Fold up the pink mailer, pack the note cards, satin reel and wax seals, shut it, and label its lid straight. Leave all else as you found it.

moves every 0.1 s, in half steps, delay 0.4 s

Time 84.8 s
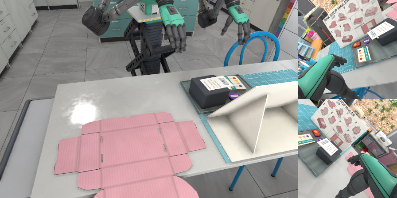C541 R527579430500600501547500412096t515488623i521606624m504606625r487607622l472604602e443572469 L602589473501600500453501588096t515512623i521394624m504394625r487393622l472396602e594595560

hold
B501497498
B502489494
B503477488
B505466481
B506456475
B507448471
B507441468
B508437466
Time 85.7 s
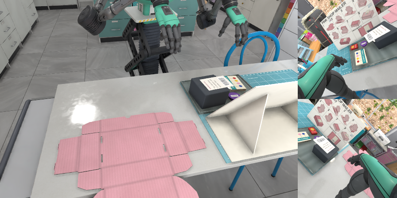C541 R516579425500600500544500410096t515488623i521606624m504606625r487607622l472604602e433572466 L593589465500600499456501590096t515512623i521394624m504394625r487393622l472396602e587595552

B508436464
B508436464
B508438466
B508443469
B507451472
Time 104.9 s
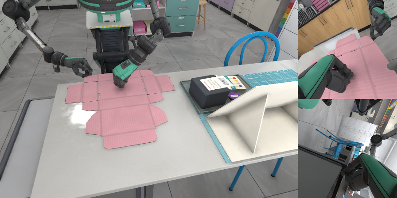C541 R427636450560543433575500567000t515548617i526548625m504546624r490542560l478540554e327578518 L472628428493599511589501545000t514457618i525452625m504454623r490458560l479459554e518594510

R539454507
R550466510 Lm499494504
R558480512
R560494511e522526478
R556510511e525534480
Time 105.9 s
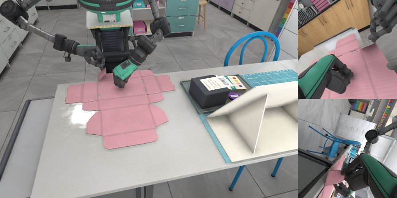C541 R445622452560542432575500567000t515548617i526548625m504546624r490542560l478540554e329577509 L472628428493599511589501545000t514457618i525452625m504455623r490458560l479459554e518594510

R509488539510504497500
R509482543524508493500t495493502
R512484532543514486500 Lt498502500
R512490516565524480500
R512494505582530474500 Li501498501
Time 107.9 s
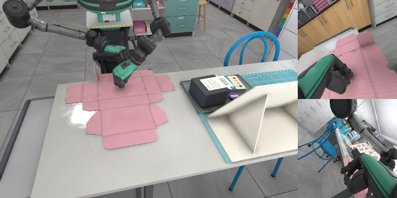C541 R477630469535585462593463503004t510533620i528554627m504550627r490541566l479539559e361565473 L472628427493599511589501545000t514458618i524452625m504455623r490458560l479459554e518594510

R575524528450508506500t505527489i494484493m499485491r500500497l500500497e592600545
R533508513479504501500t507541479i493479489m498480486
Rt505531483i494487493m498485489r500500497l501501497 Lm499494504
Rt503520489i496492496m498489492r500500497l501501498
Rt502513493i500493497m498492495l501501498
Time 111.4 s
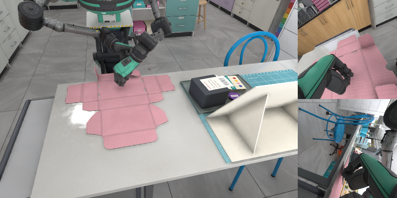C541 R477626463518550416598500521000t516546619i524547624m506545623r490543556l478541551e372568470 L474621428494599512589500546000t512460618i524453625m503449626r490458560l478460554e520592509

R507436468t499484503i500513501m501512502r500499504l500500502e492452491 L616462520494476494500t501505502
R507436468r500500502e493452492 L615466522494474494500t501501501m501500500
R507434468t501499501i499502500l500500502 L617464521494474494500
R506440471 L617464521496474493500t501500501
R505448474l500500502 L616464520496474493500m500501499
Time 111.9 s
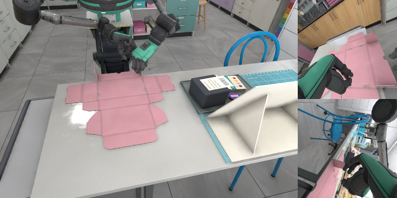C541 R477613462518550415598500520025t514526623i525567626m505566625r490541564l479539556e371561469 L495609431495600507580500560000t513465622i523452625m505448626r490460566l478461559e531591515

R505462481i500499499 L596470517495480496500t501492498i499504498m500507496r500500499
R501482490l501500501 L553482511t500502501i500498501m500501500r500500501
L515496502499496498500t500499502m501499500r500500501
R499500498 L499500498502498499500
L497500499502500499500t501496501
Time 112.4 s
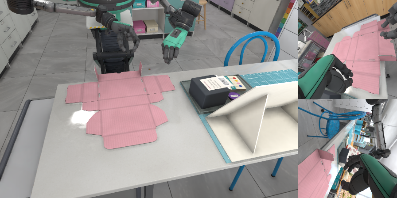C541 R479598454518550415598500520031t514524624i524570626m506570626r490540566l478539559e369550467 L526599436499600500564500577000t514466623i523452625m506449626r490460566l478461559e545589527

Lt501494500
Lt500494500
Lt500494499i500499500m500501500r500500499
R499500503 L500500500t502480492i498508496m499509495r500500498l501500499
Lt502484494i499506497m499507496r500500497l501500497
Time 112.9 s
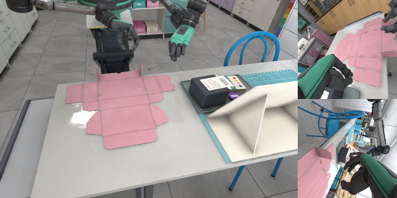C541 R479596453518550415598499520030t514524624i524569625m506570626r490540566l479539560e369548467 L530598437500600500562500579000t515463625i523451625m507449625r490460567l478461559e548587529

R498498501 Lt501493497i500501499m499503498r500500497l501499497
Lt501498499i500498500m499500500r500500497
Li501498501r500500497l500500498
R500500500 Li501498500l500500498
R501500497 Lm500501500r500499498
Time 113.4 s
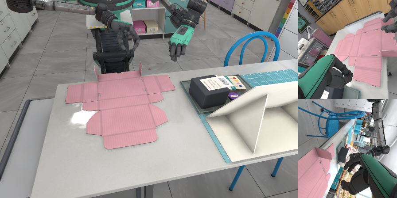C541 R479596454518550415598499520030t514524624i524569625m506570626r490540566l479539560e369548467 L530598437500600500562500579000t514459624i523453624m506451624r490460564l479460557e548587529

R504498486499504503500 Lt500496499
R508496467500510504500e519502496
R513496451502516508500e525510495 Li499501500
R513496436506522510500e531518493 Li499502500m500502499
R516494428512526512500e538524494
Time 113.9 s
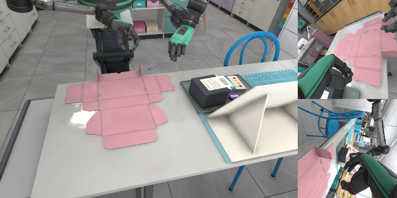C541 R479596452517550415598500519030t514524624i524569625m506570626r490540566l479539560e369548467 L530598437500600500562500579000t515459624i524450625m506450625r490459560l479460555e548587529

R515496424519528512500e544530495
R513498427527530514500e550532498
R510504438537528515500e554536501
R508512455548522514500e556538504
R510520473558516512500e558540508
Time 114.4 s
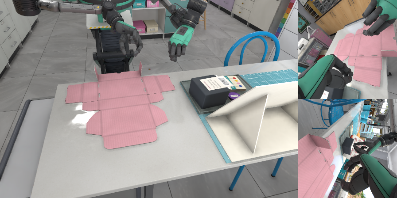C541 R482595435495558419600509499030t514524624i524569625m506570626r490540566l479539560e378553466 L530598437500600500562500579000t514459624i524450625m506450625r490459560l479460555e548588529

R510524494565508508500e557540510
R514528515573500501500e555540514
R517526532576494495500e552538518
R518520543576488487500e549536520
R520514549573486482500e544534520
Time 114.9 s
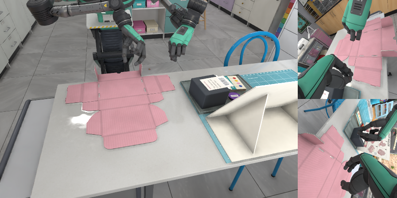C541 R484600427474586456597524489030t514524624i524569625m506570626r490540566l479539560e393563467 L530598437500600500562500579000t514459624i524451625m506450625r490459560l479460555e548587529

R520508549566484477500e539530519
R518504545556484476500
R514500538547488477500
R511496531535492481500
R507496519522494487500
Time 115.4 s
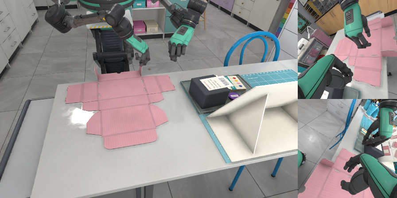C541 R489606438485598512598514511030t514524624i524569625m506570626r490540566l479539560e403571471 L530598437500600500562500579000t514459624i524451625m506450625r490459560l479460555e548587529

R503498510510496494500
hold
hold
hold
R499522510
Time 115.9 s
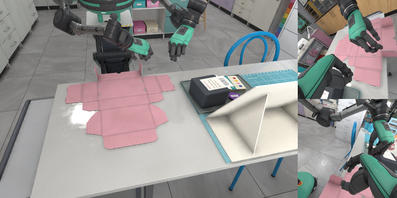C541 R493605448499590543597491521030t514524624i524569625m506570626r490540566l479539560e409575474 L530598437500600500562500579000t514459624i524451625m506450625r490459560l479460555e548587529

R501544521t501502500i500498500m500496499
R501554525t501504500i500495500m500494499
R500548523500502500500
R500542519t500503500i500495500m500495500
R500534516t500503500i500495500m500496500
R500522512i500495500m500496500
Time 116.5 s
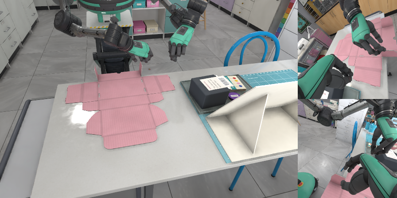C541 R493610450499590543597491521030t515524624i524569625m506569626r490540566l479539560e409578476 L530598437500600500562500579000t514459624i524451625m506450625r490459560l479460555e548587529

R500512507t500503500i499495500m500495500
R499504503t500503500i499495500
Rt500503500i500495500m500496500
Rt500504500i500495500m500495500
Ri500495500
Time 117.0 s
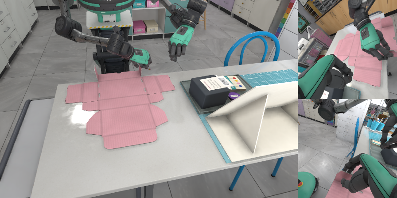C541 R493620455499590543598492520017t515529624i524561625m506561625r490540566l479539560e406584479 L530598437500600500562500579000t514459624i524451625m506450625r490459560l479460555e548587529

Rt500504500i500495500m500495500
Rt499504501
hold
Rt500503499i499496499m500499499
Rt501512495i498492497m500495497r500500498l500500498
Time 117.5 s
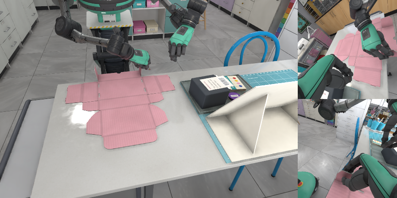C541 R493621455499590543598492520004t516534624i524553626m506554625r490540566l479539560e406585479 L530598437500600500562500579000t514459624i524451625m506450625r490459560l479460555e548587529

Rt502520491i496488495m499491495r500500497
Rt503522491l501500497
R503500498500504500500t503524490i497489495m499492496r500500497 L498500504494500494500
R511500487500520500500i498490496r500500497l501500498 L491504512476498472500
R517500478500536500500t504523491l500500498 L485508523458496453500
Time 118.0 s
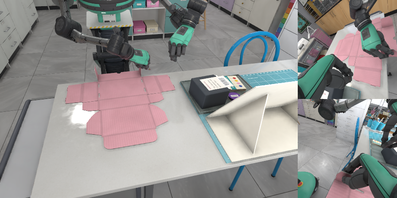C541 R493621455499590543598492520000t515536624i524549625m506550624r490540565l479539559e406585479 L530598437500600500562500579000t514459624i524451625m506450625r490459560l479460555e548587529

R520502474500544500500i497491496r500500497l500500498 L481508527450498446500
R520502472500546500500 L480510528446500448500
R523502463500550500500t504524491r500501497l500501498 L481514530442504453500e498526610
R521502457500554500500i497493497m501491495l500501498 L482516532439508460500
R520502451499558498500 L481516535437510472500
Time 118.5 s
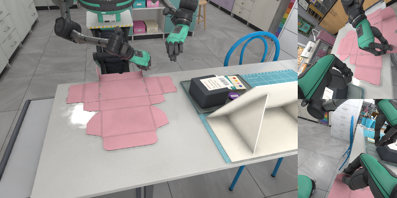C541 R495621452505590543599492507000t514536624i524547625m504549624r490540561l479539555e405586479 L529599439518597484560502580000t514459624i524451625m506450625r490459560l479460555e550590537

R517502446499562498500t505524490i497494498r500501498l500501498 L481518539440514489500
R514502438498568501500 L483520542444518512500
R509502429498572501500 L488520542451522531500
R501502420500574500500m499487494r499501499l500501499 L491520540457530542500
R493504414500576500500 L493520539462538541500
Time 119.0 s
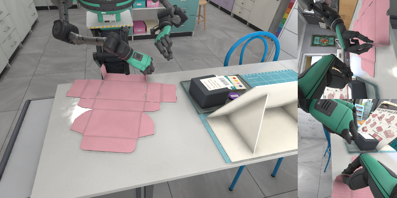C541 R501621442523590536592492462000t513536624i524546624m506551625r490541558l479540552e400590481 L525601445548563439567519572000t514459624i524451625m506450625r490459560l479460555e548597567

R481504409500576500500 L495520538467548527500
R471502408498578501500 L496518533472554507500
R458504409498580501500 L499516526477558485500
R447504415498582501500t506522491i497491496m498487492r500501500e525480492 L501512521481560467500
R438504423501582502500e517464478 L502508515484558458500
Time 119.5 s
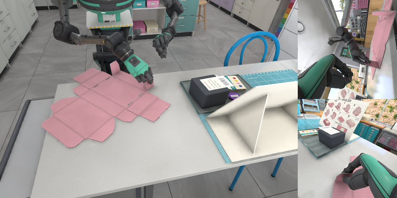C541 R503621422540590516552492415000t514537624i524548625m507552626r490542556l478542551e402591483 L519604455516538409569562538000t514459624i524451625m506450625r490459560l479460555e547589589

R429504431501582502500e514452469 L504506511487556454500
R425504444499580503500e515450470 L503504510490558452500
R420504455499576503500e518450475 L505502509495558452500
R420504466499572503500e521450481 L505500504498556453500
R420506478501570502500e525452483 L504500502500552453500
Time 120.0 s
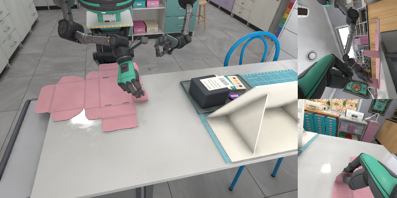C541 R492621399541590486484492402000t514537624i524548625m506552626r490543556l478542550e408587481 L515607463470521407584552484000t514459624i524451625m506450625r490459560l479460555e564570576

R424506489501566502500e525456487 L502500499503542461500
R426506497501560502500e525462492 L501498497503530473500
R431506506502556503500e523468496 L501496497501516486500
R439506511504550502500e522472498 L500498500500506493500
R446506515504546502500i496488495m500489494e521478499
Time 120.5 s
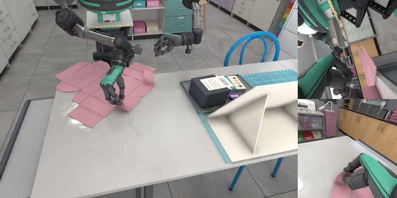C541 R471621387523590463427491433000t515537624i524549625m505551625r490543556l478542550e412575475 L514609467438536430578515439000t514459624i524451625m506450625r490459560l479460555e566568563

R450506518501542502500e520486502 L501498497500500500500
R457506518501536502500
R463504520504534502500
R467506522504532502500
R473506521503526501500e507492500
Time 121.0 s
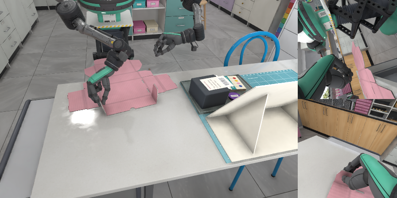C541 R453621388504590456404492475000t517537624i524551626m506549624r490543556l478542550e416567473 L514609468434545440570505428000t514459624i524451625m506450625r490459560l479460555e566570558

R482506513503514501500
hold
hold
hold
R497504502503490501500t501522491m497491495
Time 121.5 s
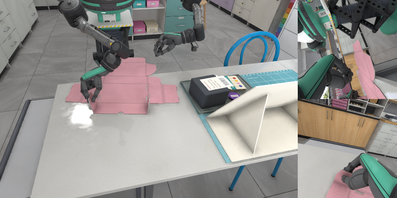C541 R443621392490590457400492505000t518537624i524551626m508549624r490543556l478542550e419565474 L514609467434545440569505428000t514459624i524451625m506450625r490459560l479460555e566570558

R494504501501478502500
R491504501501474502500
R492504502503472501500t500522491m499493496
R494504501503472501500
R494504501503472501500
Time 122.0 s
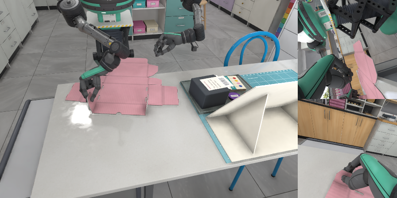C541 R443621393491590457400492503000t518537624i524551626m508549624r490543556l478542550e417565473 L514609467434545440570505428000t514459624i524451625m506450625r490459560l479460555e566570558

R495504503503472501500i496486494m500495497
R495504503500472500500
R495502503500472500500
R494502501503470501500t496523491m500497499
R494502501503470501500
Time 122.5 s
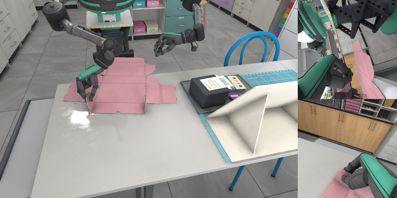C541 R442621393501590456402491480000t519537624i524552626m505547624r490543556l478542550e400568469 L514609467434545440570505428000t514459624i524451625m506450625r490459560l479460555e566570558

R496502500501474502500e460492498
R498502501500484500500
Rt495523490i493485494m500498499
hold
R500502500501498502500
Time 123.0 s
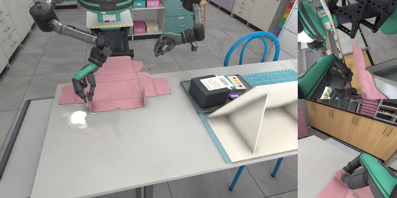C541 R441621393511590458410491457000t520537624i527552626m506546624r490543556l478542550e387568468 L514609467434545440570505428000t514459624i524451625m506450625r490459560l479460555e566570558

hold
Rt494522490i494484493
Rt495517493i496488495m499498499
Rt499506499i500496499m500499500
Rt501499500i502500500m500500499
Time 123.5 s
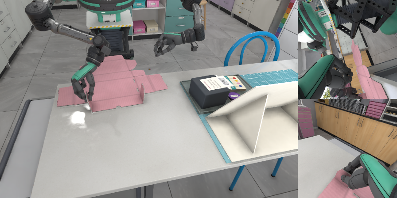C541 R441621393514590459414491451000t520538624i525552626m506547624r490543556l478542550e384567468 L514609467434545440570505428000t514459624i524451625m506450625r490459560l479460555e566570558

Rt501498500i500501500m500501500
Rt500498499i500502500m500502499
Rt499498499i500503500m500503500
Rt498496500i501510501m501508500r500499501l500499501
Rt496489500i501519499m500515501r500499502l501497503
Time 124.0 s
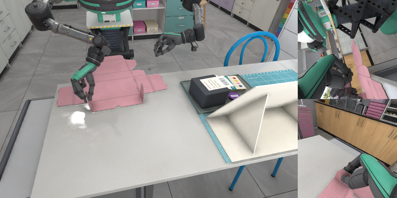C541 R440621393514590459414491450000t520536624i525553627m506548624r490543556l478542550e384567468 L514609467434545440570505428000t514459624i524451625m506450625r490459560l479460555e566570558

Rt496486500i500519498m500516501r500498506l500499504
Rt497492500i499511497m500512501r500499504l501498504
Rt498499500i499503499m500506501r500497504l501499505
Rt499504500r500499505
Rl500500503
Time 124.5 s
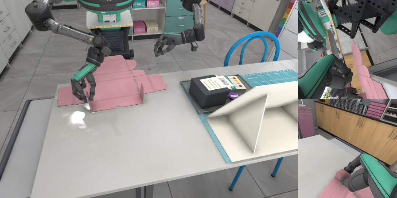C541 R440622393514590459414491450018t518528624i525563627m507559624r490542557l478540552e384568468 L514609467434545440570505428000t514459624i524451625m506450625r490459560l479460555e566570558

Ri500499500r500501503
R499498503l500500501
R499492505497496499500
R495484508495492499500
R494472513490486499500
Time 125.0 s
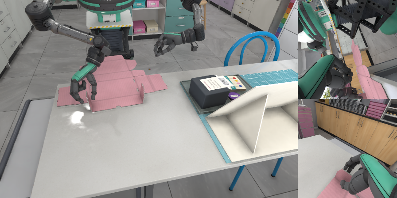C541 R440622393514590459414491450029t515525624i524569625m507568625r490540565l479539558e384567468 L514609467434545440570505428000t514459624i524451625m506450625r490459560l479460555e566570558

R493462520487478498500t500501500i500498500m500497500l500500501
R499462531493464504500t500503500i500496500m500495500 L497504502
R508472537502450511500i500496500m500495500e440474508 L494512501
R524488544514436520500t500503500i500496500m500495500e452470505 L484534505500498500500
R536504549523424531500t499503500i500496500m500495500e466470502 L474558506500496500500
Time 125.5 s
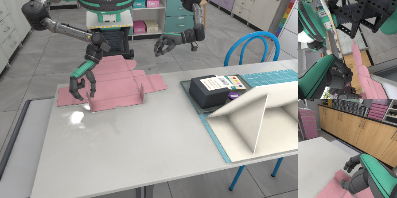C541 R440618395517589457417489446028t515525624i524568625m507568625r490540566l478539559e379567468 L514609467434545440570505428000t514459624i524451625m506450625r490459560l479460555e566570558

R545516552526416536500t499503500i500495500m500495500e479474501 L463584508500494500500
R549518555523412535500t500503500i500495500m500494500e489474497 L460594507500492500500
R550518557518408534500t500503500i500495500m500494500e492476498 L463586508500494500500
R549522559513410530500t500503501i500495500m500494500e501482497 L470570508500494500500
R542522552509422523500t500503500i500495500m500495499 L481540504
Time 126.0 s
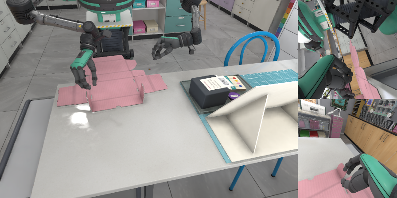C541 R445614405523593473454486412018t515529624i524563625m507561626r490540566l478539560e366561470 L510616468435545439570505429000t514459624i524451625m506450625r490459560l479460555e565573558

R533530541506436518500t500504500i500495500m500496500 L492520502
R521538524502460511500t500506500i500495500 L497506502
R512544512500480504500
R503548505t500505500
R502546503t500504500i499499500
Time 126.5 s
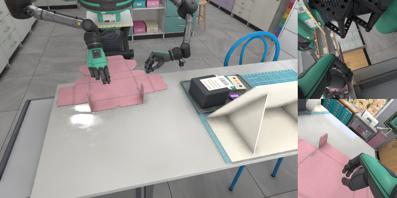C541 R456619421505600498532497405005t515533625i524555625m507552625r490540566l478539560e365555469 L502636470438545435574506433000t514459624i524451625m506450625r490459560l479460555e560581558

R500528500500500500500t500506498i499497499m499497498l501500499
Rt502515494i498493497m499494496r500500497l501500497
Rt503519492i498491496m499492495
Rt504523490i497491495m499490494r500500497l501500497
Ri497493497m499491495r500500497l501501497
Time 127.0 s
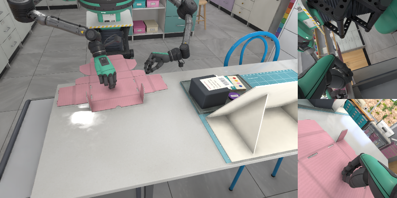C541 R460629424500600499550499414000t514538625i524551626m507550626r490540566l478539560e368559469 L502636470438545435574505433000t514459624i524451625m506450625r490459560l479460555e560582558

Rt504522491r500500497
Ri498493497r500500497l500500498 L501502495
Rr500500497l500500498 L503502494
Rt505521491l500500498
Rm500493496r500501498l500501498
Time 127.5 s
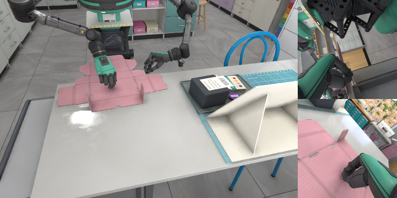C541 R459629425500600500551500414000t513541624i523547624m505548624r490540562l479539556e368559469 L502636470438545435574505433000t514459624i524451625m506450625r490459560l479460555e560582558

Ri499494497r500501498
Rl500501499
Rt507531483i497489494m499488492r499501499l500501499 L486500485502500499500
Rt509539474i495485491m498484488r499502499 L462500467
Rt509539473i496484490 L453492460502502499500
Ri498481489l500501500 L466478469
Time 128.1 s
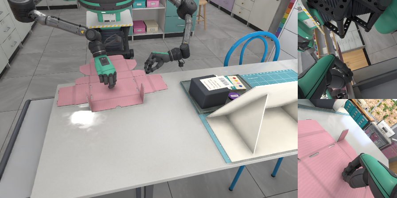C541 R459629425500600500551500414000t513541624i523546624m505548624r490541558l479540552e368559469 L502636470438545435574505433000t514459624i524451625m506450625r490459560l479460555e560582558

Rm496483489 L480462482
Rt508538475i496483490 L488450491
L484446493
Rm497482488 L475450489
Rt508538476 L464460486
